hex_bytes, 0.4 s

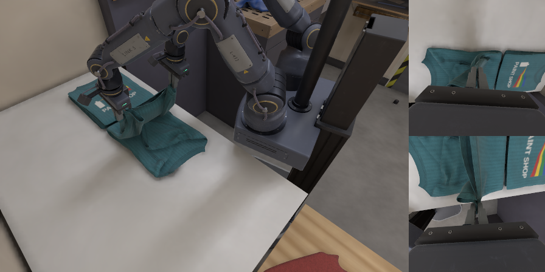R -118 552 753, -14 98 12, -71 -18 68, 5. L -286 554 578, -13 98 13, -71 -18 68, 3. Base. Camera 756, 0 75 66, 100 0 0

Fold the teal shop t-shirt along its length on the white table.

8026D88B77927FD7FEF087FC6DE8B579B80C818FE6800800800
